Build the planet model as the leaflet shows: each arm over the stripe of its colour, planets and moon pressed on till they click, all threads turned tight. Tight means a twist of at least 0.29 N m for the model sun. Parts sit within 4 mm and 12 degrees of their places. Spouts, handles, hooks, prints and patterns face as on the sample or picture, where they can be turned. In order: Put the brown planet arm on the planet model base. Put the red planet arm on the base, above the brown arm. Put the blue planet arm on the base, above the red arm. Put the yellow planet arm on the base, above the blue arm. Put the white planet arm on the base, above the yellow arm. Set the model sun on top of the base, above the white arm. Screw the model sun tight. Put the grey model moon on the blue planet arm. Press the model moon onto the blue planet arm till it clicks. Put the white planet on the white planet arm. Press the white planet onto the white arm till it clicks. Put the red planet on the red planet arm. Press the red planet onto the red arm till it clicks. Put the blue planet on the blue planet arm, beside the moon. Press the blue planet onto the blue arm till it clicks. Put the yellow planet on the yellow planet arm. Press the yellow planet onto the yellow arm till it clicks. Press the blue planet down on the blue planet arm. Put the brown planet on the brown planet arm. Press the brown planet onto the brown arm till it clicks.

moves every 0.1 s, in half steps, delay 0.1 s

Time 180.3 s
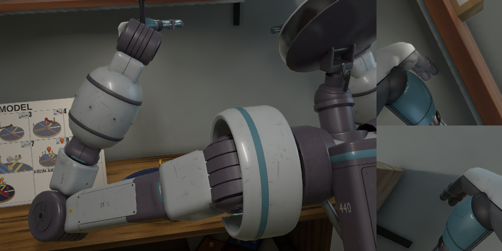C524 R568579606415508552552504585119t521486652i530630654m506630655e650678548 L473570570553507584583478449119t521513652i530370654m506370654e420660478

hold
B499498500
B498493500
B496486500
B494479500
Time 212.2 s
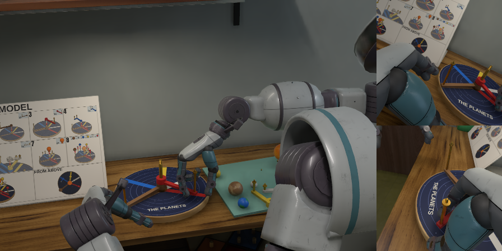C524 R501679536504593463400502493024t522527653i522589655m509554593e637627570 L456666493551561560573505432119t521514652i530370654m506370654e508702372

R511500529498480499500
R506498522500486500500
R503500515501490498500
R503500511501494498500
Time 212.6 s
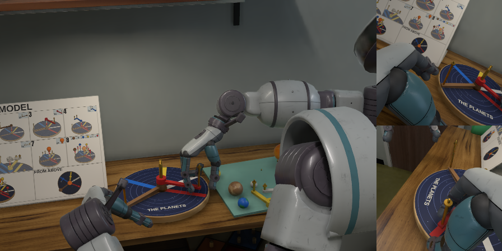C524 R504679542509593463402501480024t522527653i522589655m509554593e636630569 L456666493551561560573505432119t521514652i530370654m506370654e508702372

R502500505500496500500
hold
hold
hold
Re499466506
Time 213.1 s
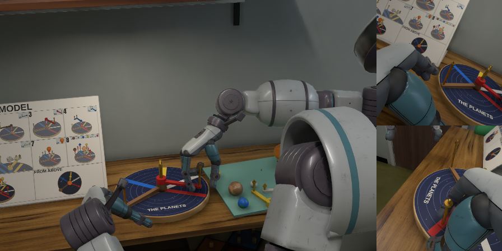C524 R504679543510593464403502477024t522527653i522589655m509554593e636630569 L456666493551561560573505432119t521514652i530370654m506370654e508702372

Re497436510
Re497422510
Re494428506
R500502500e489432503
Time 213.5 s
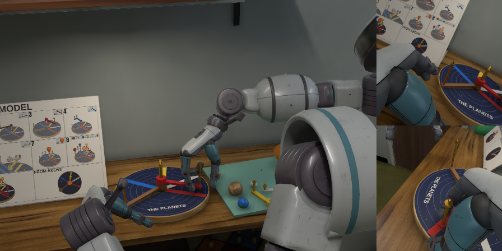C524 R504679543510593464403502477024t522527653i522589655m509554593e635619570 L456666493551561560573505432119t521514652i530370654m506370654e508702372

Re488432500
Re488432498
Re484436496
Re483436493
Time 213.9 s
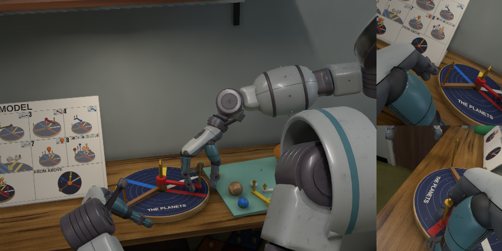C524 R504679543510593464403502477024t522527653i522589655m509554593e633604570 L456666493551561560573505432119t521514652i530370654m506370654e508702372

Re485456494
R500498500
hold
hold
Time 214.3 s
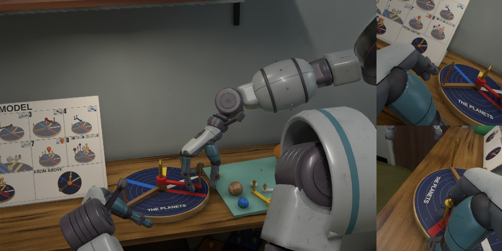C524 R504679543510593464403502477024t522527653i522589655m509554593e630595569 L456666492551561560573505432119t521514652i530370654m506370654e508702372

hold
hold
R491496495
R484494491
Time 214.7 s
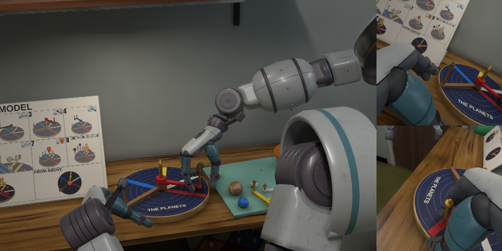C524 R504679543510593464403502477024t522527653i522589655m509554593e631595569 L456666493551561560573505432119t521514652i530370654m506370654e508702372

R481490489
R483486493
R491476504
R500468516e510506503
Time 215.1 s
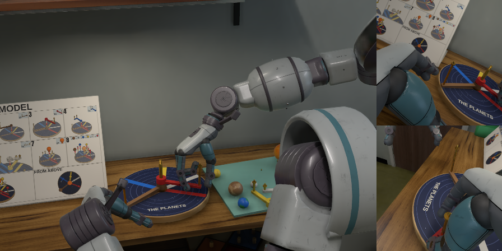C524 R500676542510593464403502477024t522527653i522589655m509554593e627595569 L456666493551561560573505432119t521514652i530370654m506370654e508702372

R505464523e511506504
R504466525e508498502
R502462522
R503466520
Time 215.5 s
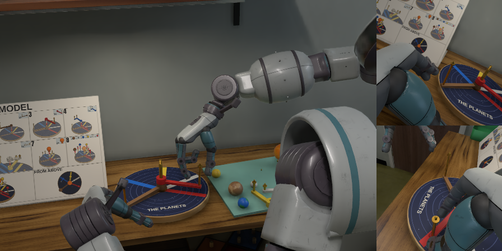C524 R501669546510593464403502477024t522527653i522589655m509554593e630594569 L456666493551561560573505432119t521514652i530370654m506370654e508702372

R502478513
hold
hold
hold
Re499512502
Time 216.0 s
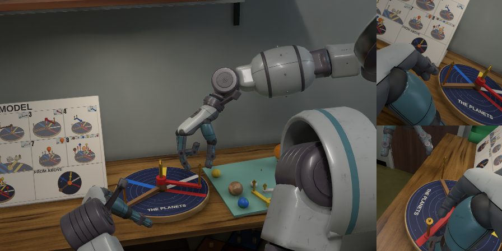C524 R501665549510593464403502477024t522527653i522589655m509554593e630593569 L456666493551561560573505432119t521514652i530370654m506370654e508702372

R500500500e506540506
Re508558507
Re506568506
Re505568503
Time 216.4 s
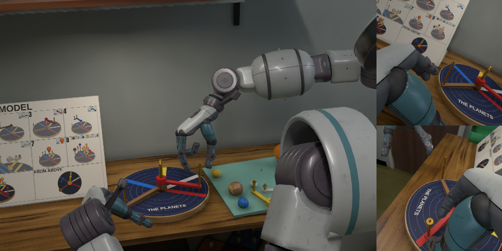C524 R501665548510593464403502477024t522527653i522589655m509554593e632600570 L456666492551561560573505432119t521514652i530370654m506370654e508702372

R500502500e504574500
Re499570497
Re498570495
R500500500e493572492
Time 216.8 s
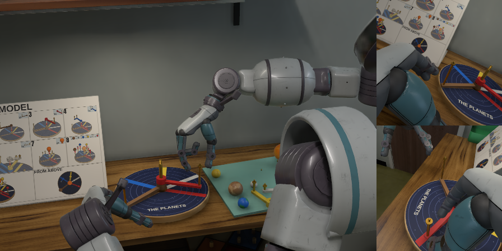C524 R501665549510593464403502477024t522527653i522589655m509554593e633615570 L456666493551561560573505432119t521514652i530370654m506370654e508702372

Re491574488
Re488572484
R500500500e486564483
Re490538490
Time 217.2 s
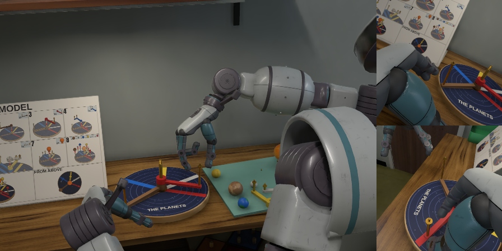C524 R501665549510593464403502477024t522527653i522589655m509554593e631631568 L456666493551561560573505432119t521514652i530370654m506370654e508702372

hold
hold
R504494502498502499500
R524470506496508500500
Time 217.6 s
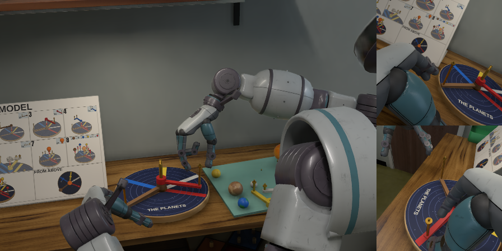C524 R501665549510593464403502477024t522527653i522589655m509554593e630636566 L456666493551561560573505432119t521514652i530370654m506370654e508702372

R551446512490514501500
R577444517487518502500
R594460520486520501500e606504510
R600478521486520501500e616512505
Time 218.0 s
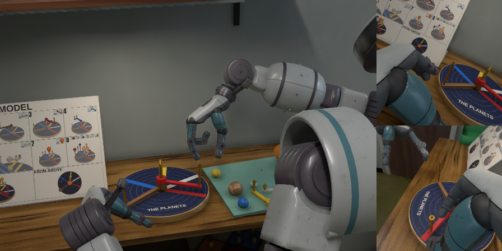C524 R511656550506591458401500486024t522527653i522589655m509554593e641635568 L456666492551561560573505432119t521514652i530370654m506370654e508702372

R603490520486520501500e618520497
R604500518485520503500e619524488
R604502518485518503500e618522481
R604510518484518500500e615524474
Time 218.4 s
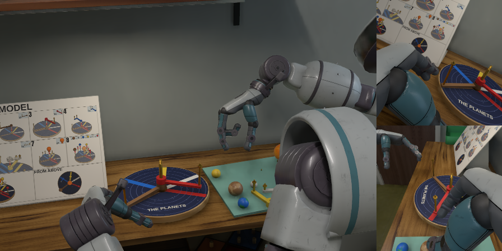C524 R532653554497586449400498501024t522527653i522589655m509554593e667638568 L456666493551561560573505432119t521514652i530370654m506370654e508702372

R602514518484520500500e613524469
R602520518484520500500e615522461
R602522518486518501500e612520454
R602526518486518501500e609518448
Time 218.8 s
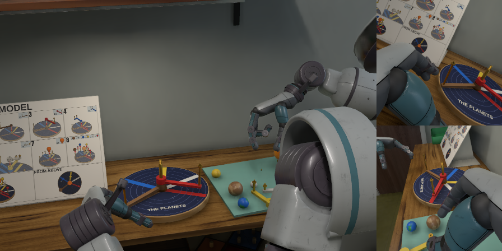C524 R554655558488580441401497517024t522527653i522589655m509554593e693643561 L456666493551561560573505432119t521514652i530370654m506370654e508702372

R600530517486520501500e607516443
R597536515486520501500e600516439
R595542514486518501500e595512436
R591552513486518501500e587508434
